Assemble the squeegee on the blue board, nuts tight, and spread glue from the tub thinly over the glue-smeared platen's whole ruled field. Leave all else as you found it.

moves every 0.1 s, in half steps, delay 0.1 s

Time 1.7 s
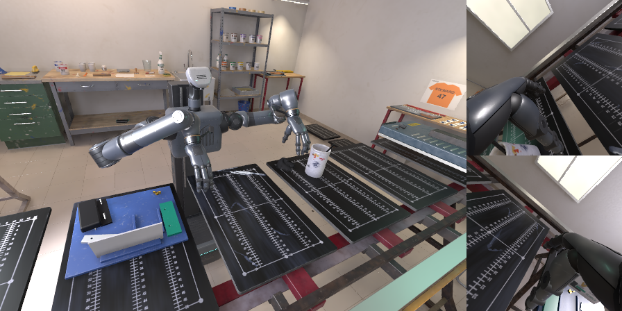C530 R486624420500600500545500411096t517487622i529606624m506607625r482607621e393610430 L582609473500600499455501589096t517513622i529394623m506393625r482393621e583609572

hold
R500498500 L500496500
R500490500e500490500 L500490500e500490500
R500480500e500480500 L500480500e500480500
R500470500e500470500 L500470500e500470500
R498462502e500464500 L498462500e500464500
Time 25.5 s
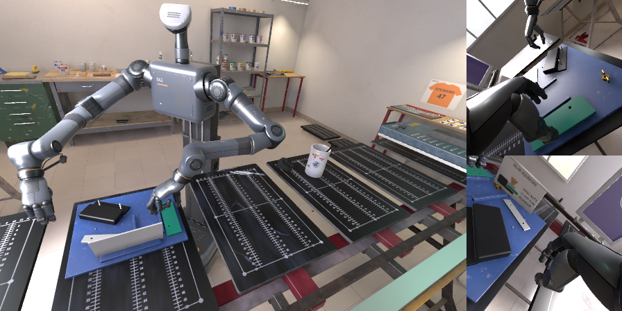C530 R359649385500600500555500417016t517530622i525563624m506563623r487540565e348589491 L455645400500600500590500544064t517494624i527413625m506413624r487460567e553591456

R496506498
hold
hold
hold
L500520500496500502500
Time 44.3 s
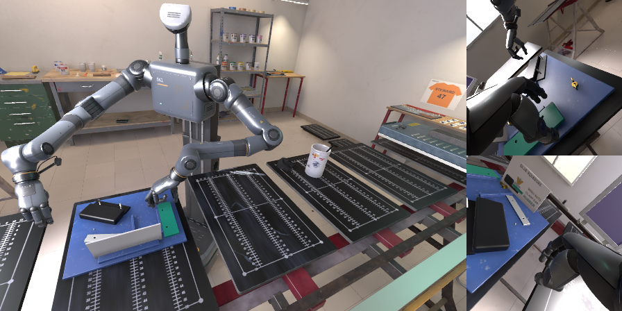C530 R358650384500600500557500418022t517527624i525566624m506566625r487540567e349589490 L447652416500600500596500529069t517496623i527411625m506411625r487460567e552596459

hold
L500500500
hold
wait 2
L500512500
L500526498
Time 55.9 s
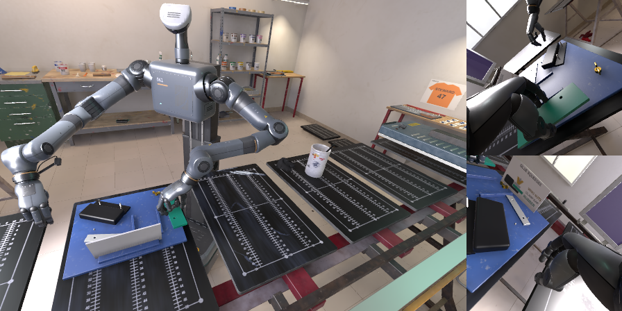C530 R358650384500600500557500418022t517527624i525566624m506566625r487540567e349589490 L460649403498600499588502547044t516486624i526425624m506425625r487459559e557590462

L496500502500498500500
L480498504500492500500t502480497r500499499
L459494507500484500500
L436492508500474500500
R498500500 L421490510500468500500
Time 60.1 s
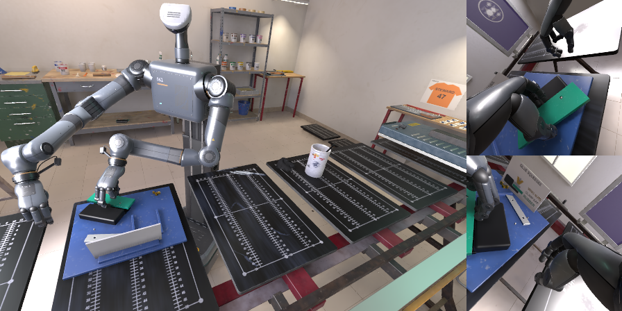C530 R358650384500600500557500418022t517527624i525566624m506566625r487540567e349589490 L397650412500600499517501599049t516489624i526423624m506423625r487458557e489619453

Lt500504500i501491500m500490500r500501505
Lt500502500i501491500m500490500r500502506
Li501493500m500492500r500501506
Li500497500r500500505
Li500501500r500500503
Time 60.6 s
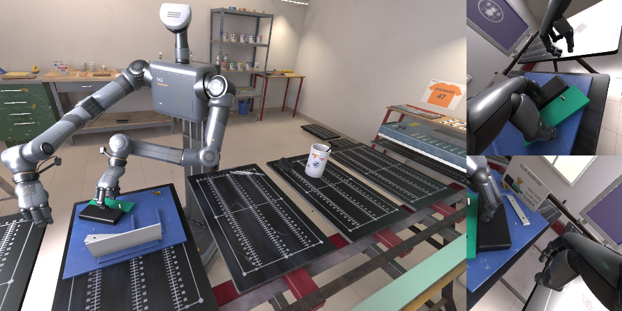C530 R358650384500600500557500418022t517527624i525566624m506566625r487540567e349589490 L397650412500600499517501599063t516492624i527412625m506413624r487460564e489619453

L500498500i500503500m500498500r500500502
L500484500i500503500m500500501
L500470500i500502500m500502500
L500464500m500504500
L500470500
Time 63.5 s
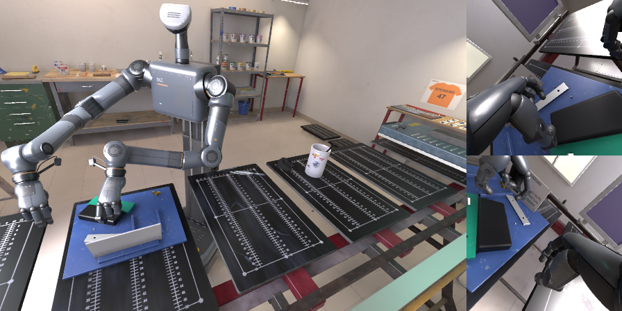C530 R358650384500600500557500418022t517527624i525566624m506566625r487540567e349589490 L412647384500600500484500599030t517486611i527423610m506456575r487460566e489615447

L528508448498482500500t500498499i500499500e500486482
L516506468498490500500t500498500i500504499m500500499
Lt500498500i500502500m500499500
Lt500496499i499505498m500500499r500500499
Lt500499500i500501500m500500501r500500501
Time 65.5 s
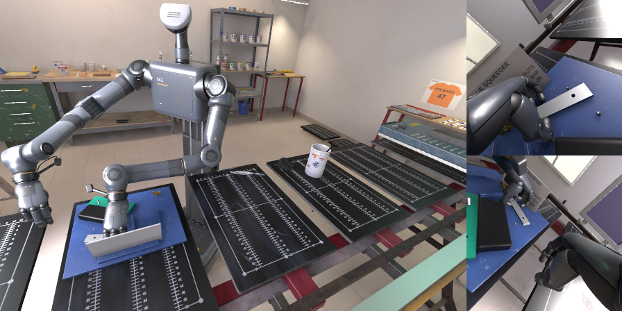C530 R358650384500600500557500418022t517527624i525566624m506566625r487540567e349589490 L418661375500600500472500596018t517477608i526429608m506456575r487460567e489615446

Lt500499500i500504500
Lt500498500i500504500
Lt500497500i500504500
Lt500496500i500504500
Lt500501500i500500501
L502502498t501495498i500505498m500500499r500500498
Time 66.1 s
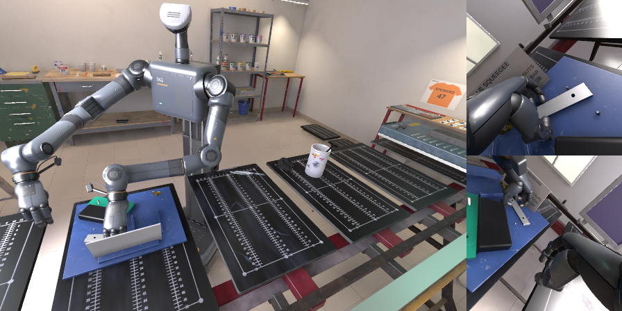C530 R358650384500600500557500418022t517527624i525566624m506566625r487540567e349589490 L418661375500600500472500596013t517475608i526434609m506456575r487460567e489615446

Lt501489496i499511495m500500497r500500497
L502498500t502484494i499514492
L500484500i499514493m500500497r500500497
R502498500 L502468500t502484494i499516492m500500497r500500497
L502460500m500500497r500500497
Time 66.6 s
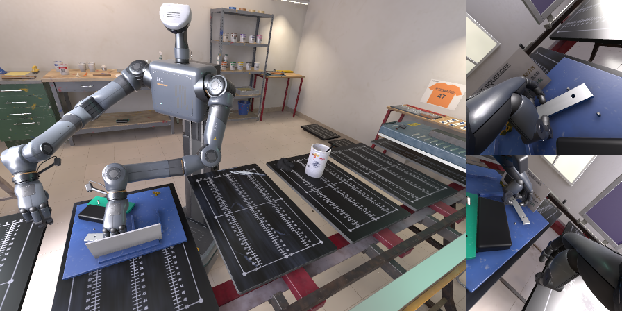C530 R358650384500600500557500418022t517527624i525566624m506566625r487540567e349589490 L418658375500600500472500596011t517473607i526435609m506456571r487460563e489615446

L500464500m500500497r500500497
L498478500m500500497r500500497
hold
Lm500500497r500499497
hold
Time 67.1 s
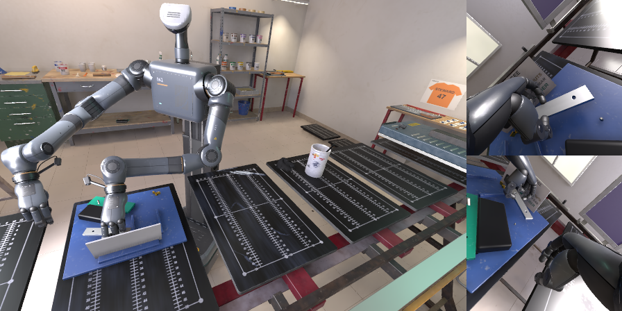C530 R358650384500600500557500418022t517527624i525566624m506566625r487540567e349589490 L418653375500600500472500596011t516473608i526435609m506456566r487459559e489614445

R498500502 L498498504
L490496519500502500500m500499498r500499499
L482494538500506500500
L471490562500510500500e504510514
L465486581500514500500
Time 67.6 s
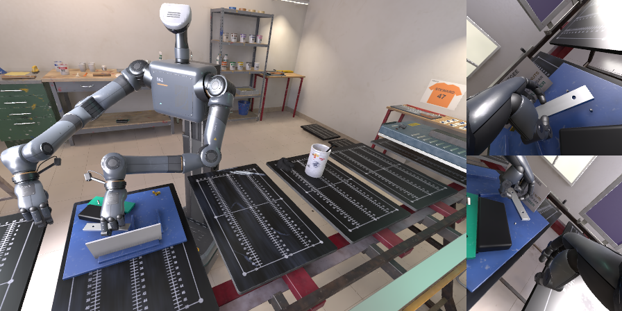C530 R357650384500600500557500418022t517527624i525566624m506566625r487540567e349589490 L414652383500600500476500597011t516473608i526435609m506455564r487458557e489616447

L460484587500516500500
L458484590500516500500
L460484587500516500500
L465488577500514500500
L476502553500508500500
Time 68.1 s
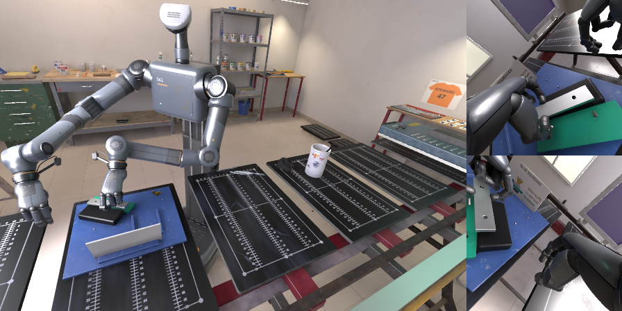C530 R357650384500600500557500418022t517527624i525566624m506566625r487540567e349589490 L403648406500600499491501600011t516473608i526435609m506455564r487458557e487619454

L489514525500504500500
R502500498 L497514508
hold
R502500500
hold
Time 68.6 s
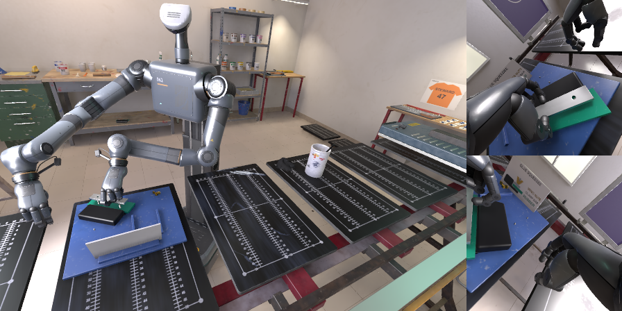C530 R358650384500600500557500418022t517527624i525566624m506566625r487540567e349589490 L402650409500600499492501600011t516473608i526435609m506455564r487458557e487620456

Lt504484493r500499500
L502502496502502500500
L501506492502502502500
L501506492e505498491
hold
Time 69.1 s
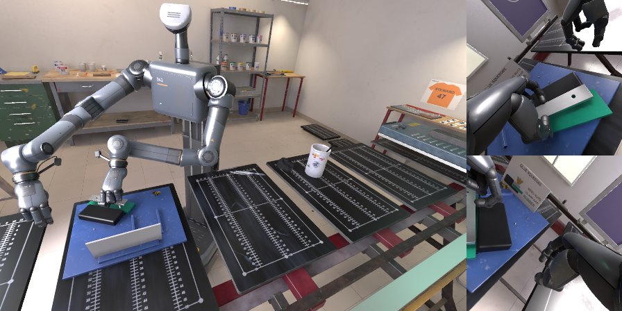C530 R358650384500600500557500418022t517527624i525566624m506566625r487540567e349589490 L402651408500600500493500600011t517473608i526435609m506455564r486457557e487620455

hold
L500498502
hold
hold
hold
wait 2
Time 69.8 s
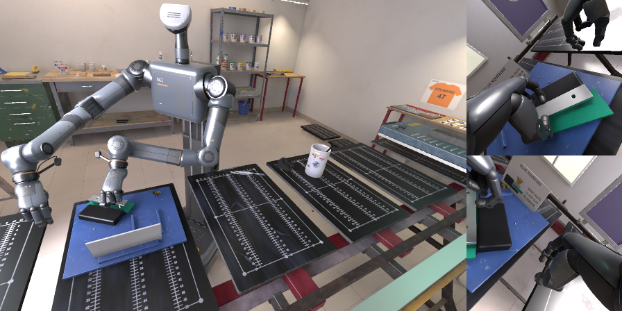C530 R358650384500600500557500418022t517527624i525566624m506566625r487540567e349589490 L402651408499600500493500600011t517473608i526435609m506455564r486457557e487620455

L502502500500504500500
L502504500500506500500
L500506502500504500500
L500508502
L500510500
L502512500
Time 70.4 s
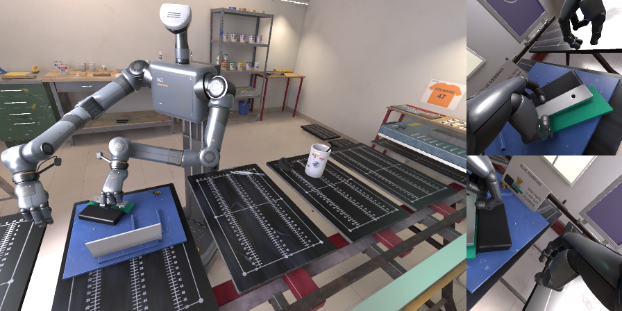C530 R358650384500600500557500418022t517527624i525566624m506566625r487540567e349589490 L402652408499600500496500600011t517473608i526435609m506455564r486457557e489620455

hold
hold
hold
Lt501492497i499509496
Lt500501500i500501500
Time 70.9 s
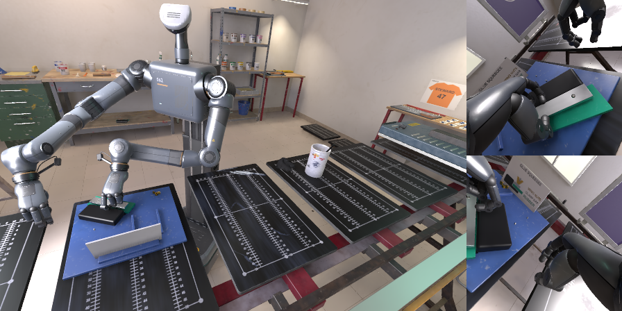C530 R358650384500600500557500418022t517527624i525566624m506566625r487540567e349589490 L402654408500600500496500600011t517473608i526435609m506455564r486457557e489620455

Li500499500
Lt500502500i500498500
Lt500503500i500497500
Lt500506501i501493500m500501504r500501503
Lt501506500i501493500m500501507r500502506
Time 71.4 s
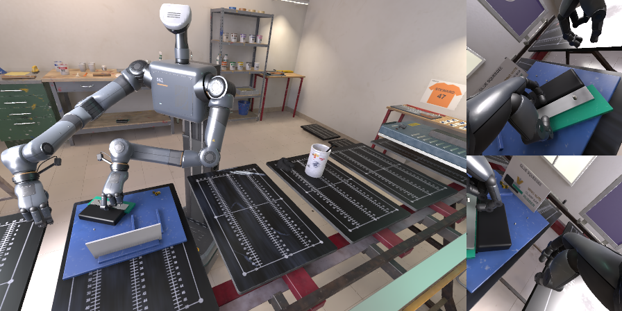C530 R358650384500600500557500418022t517527624i525566624m506566625r487540567e349589490 L402654408500600500496500600015t517476608i526433609m506455564r486457557e489620455

L498500500t500504500m500502507r500503507
Lm500500506r500502506
Lm500500505r500501504
hold
Lr500500502
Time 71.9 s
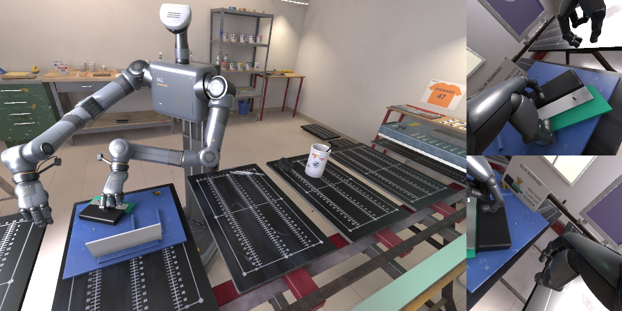C530 R358650384500600500557500418022t517527624i525566624m506566625r487540567e349589490 L402654408500600500496500600022t517481608i526426609m506457573r487460565e489620455

hold
hold
L500496500
L500486502
R500488502 L500474502
R500468502 L500464500
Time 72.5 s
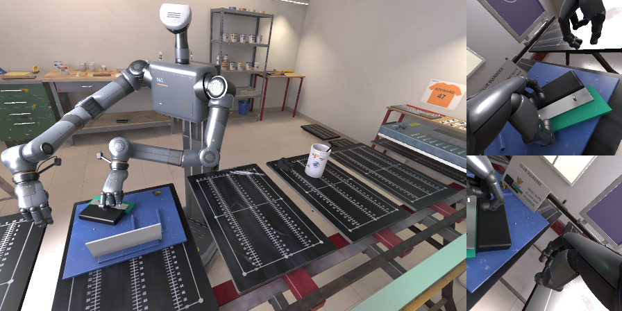C530 R358649384500600500557500418022t517527624i525566624m506566625r487540567e349589490 L402651408499600500496500600023t517481608i526426609m506457574r487460567e488620455

R516462512500504500500t500499500i500501500m500502500 L507468491500504500500t500495500i499505500
R544468531500510500500 L520482480500510500500
R570484546500516500500m500501500 L538492463500518500500i499505500
R583492552500518500500 L552492447500526500500i499505500e565488474
R587498556500518500500 L561492438500530500500t500499500i499505500e575482471
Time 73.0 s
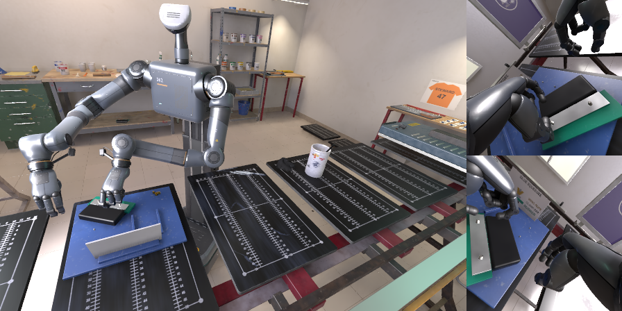C530 R371643393500600500548500412024t517526624i525567624m506568625r487540567e343592501 L409646401500600500510500600015t517476608i526432609m506457574r487460567e497618451

R585500556500518500500 L565492434500532500500t500498500i499505500
R583502556500520498500 L563492436500532500500t500497500i499506500
R583500556502520498500 L557490439500530500500t500496500i499506500
R583500556502518500500 L548492448500526500500t500496500i499506500
R581500557500518500500 L536494461500520500500t500496500i499506500
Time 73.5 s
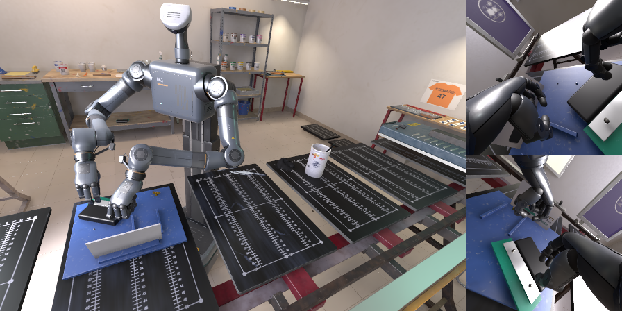C530 R394643409500600500532500405024t517526624i525567624m506567625r487540567e346602512 L425644384500600500537500593006t517472608i525441609m506457574r487460567e515612445

R583502556500520500500 L521496477500512500500i499506500
R583502556500520500500 L509498491t500497499i499506499
R583500556500518500500 Lt500496499i499505499
R583500556500518500500 Lt500496500
R581500555500518500500 Lt500496500
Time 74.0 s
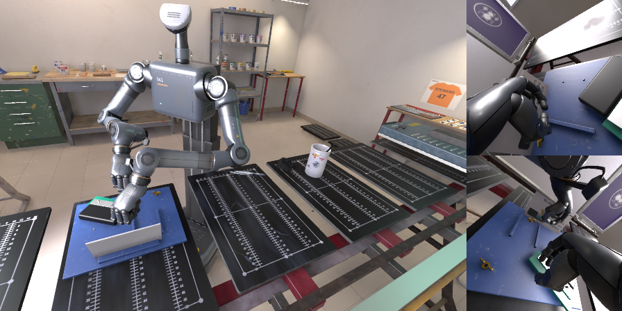C530 R416643425500600500514500401024t517526624i525567624m506567625r487540567e356613517 L428643381500600500542500591000t517467607i524449609m506457574r487460567e518611445

R579500553502518500500e544528501 Lt500495500
R564506543502514500500 Lt500495500
R537516526500508500500 Lt500495500
R518518512 L500500500t500495500
Lt501498499i500502499
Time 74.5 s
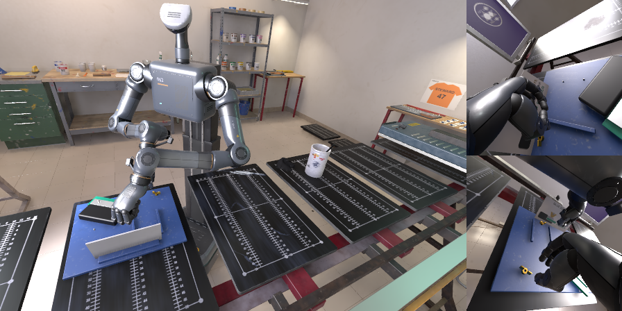C530 R430645434500600500503500400024t517526624i525567624m506567625r487540567e365618518 L428643381500600500542500591000t517461608i524449609m506457574r487460567e518611445

Lt501498498m500500498r500500498
Lm500500497r500500497
Li500503499
Lt500499500i500500501
Lt500506507i501489511m500500511
Lt498523516i502470518m500492533r500500501
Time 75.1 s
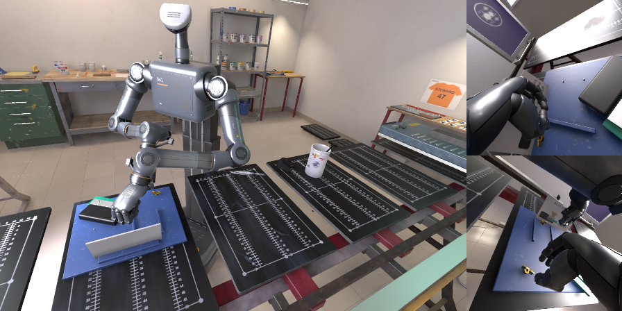C530 R430645434500600500503500400024t517526624i525567624m506567625r487540567e365618518 L428643381500600500542500591000t517461608i524449610m506457572r487460564e518611445

Lt499543515i504453514m500456550r500500502
Lt501542509i504457504m500443541
Li503473496r500500502
Lt501514498m500476503
Lt500508498m500486499
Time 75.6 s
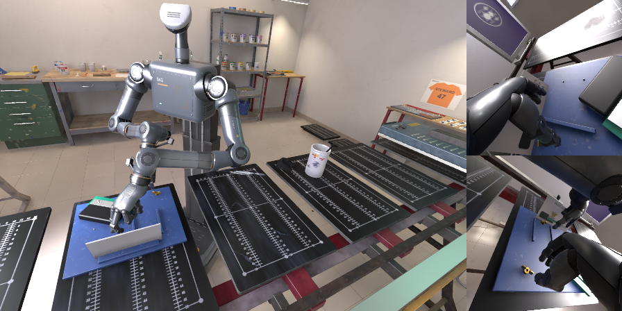C530 R430645434500600500503500400024t517526624i525567624m506567625r487540567e365618518 L428643381500600500542500591090t517507623i529398625m506403625r487460566e518611445

hold
hold
Lm500498500
R504508500 Lt500495501i500503500m500506500
R512520499 Li500503500m500506500
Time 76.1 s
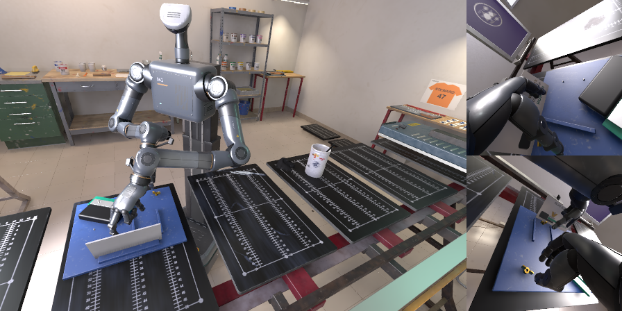C530 R430645434500600500503500400024t517526624i525567624m506567625r487540567e365619518 L428643381500600500542500591096t517513622i529398625m506393624r487460567e518611445

R516528498500498500500 Lt500494502i500503500
R514532498 Lt500494501i500499498m500505500
R510532501 Lm500505500
R506530499 L498500502m500506500
R502528500 Lt500496500i500501499m500505500
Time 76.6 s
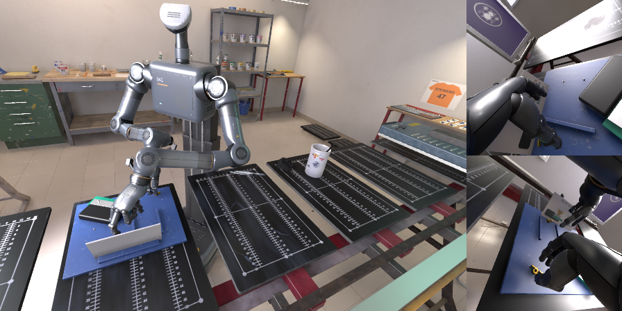C530 R434653434500600500504500400024t517526624i525567624m506567625r487540567e367620519 L428643381500600500542500591085t517504624i528404625m506402624r487460567e518611445

R500526500 Lt500495500i500505500m500505500
R498518502 Lt500495500i499506500m500505500
R500510502 Lt500495500i499506500m500505500
L502500498t500495500i499505500m500505500
Lt500495500i499506500m500505500
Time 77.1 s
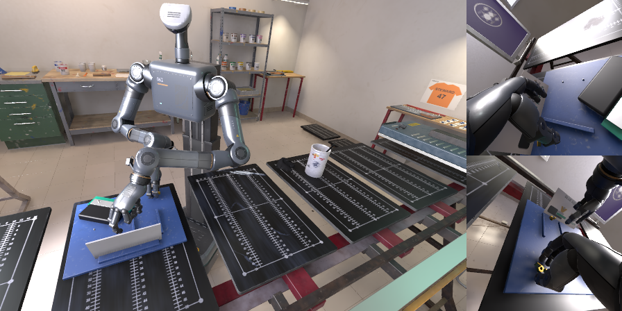C530 R434657434500600500504500400024t516527623i525567624m506567625r487540567e367620520 L428643381500600500542500591072t517498624i528410625m506410624r487460567e518611445

Lt500495500i499505500m500505500
Rt501499500 Lt499496500i499505500m500505500
Lt499496500i499505500m500505500
L498502498t500496500i500505500m500505500
Ri500501500 Lt500496500i500505500m500505500
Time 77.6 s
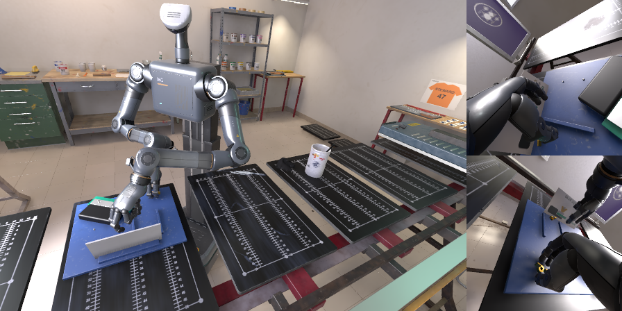C530 R434657434500600500504500400024t516526623i525567624m506567625r487540567e367620520 L428643381500600500542500591058t517492624i527418625m506417624r487460567e518611445

Rt501499501 Lt500496500i500505500m500505500
Ri500501501 Lt500496500i500505500m500505500
Lt500496500i500505500m500505500
Lt500496500i500505500m500505500
R500506502 Lt500496500i500505500m500505500
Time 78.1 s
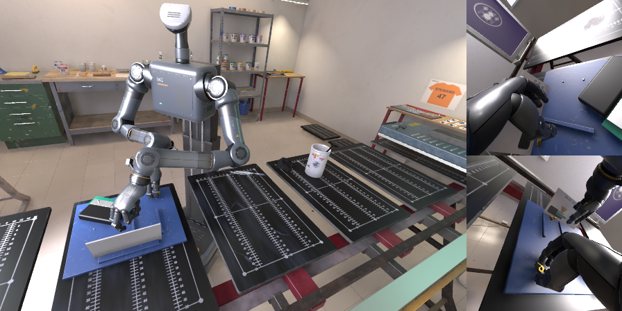C530 R434657434500600500504500400024t516526624i525567625m506567625r487540567e367620520 L428643381500600500542500591044t517486624i526425625m506425624r487460567e518611445

R500498504i500501500 Lt500496500i500505500m500505500
R503490506 Lt500495500i500505500m500505500
R502490504 Lt500495500i500505500m500505500
Lt500495500i500505500m500505500
Rt500502500i500498500 Lt500495500i500505500m500505500
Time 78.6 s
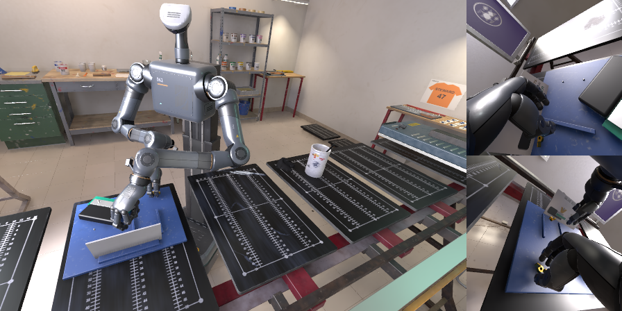C530 R434656435500600500504500400025t517526624i525568625m506567625r487540567e367620520 L428643381500600500542500591030t517480624i525433625m506433624r487460567e518611445

Rt500507500i499494500m500495500 Lt500495500i500505500m500505500
Lt500495500i500505500m500505500
Rt499506500i499494500m500495500 Lt500495500i500505500m500505500
Rt500506500i499493500m500495500 L500500500t500495500i500505500m500505500
Rt500506500i499494500m500495500 Lt500495500i500505500m500505500
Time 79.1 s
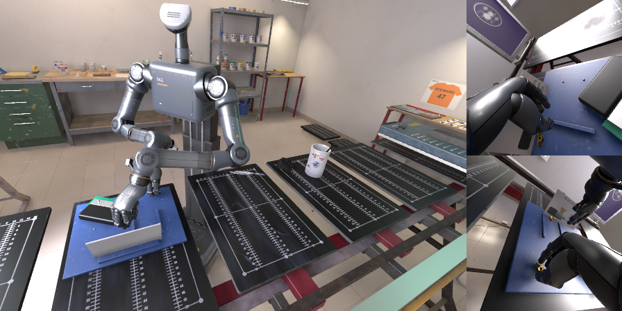C530 R434656435500600500504500400013t517532624i525561625m506562625r487540567e367620520 L428643381500600500542500591016t517473624i525440625m506440625r487460567e518611445

Rt500506499i499493499m500495500 Lt500494500i499505500m500505500
Rt500506499i499493499m500495500 Lt500494500i499506500m500505500
Rt500501500i500498500m500495500 Lt500494500m500505500
Rm500494500 Lt500494500
Rt500505499i500496499m500498499 Lt500494500
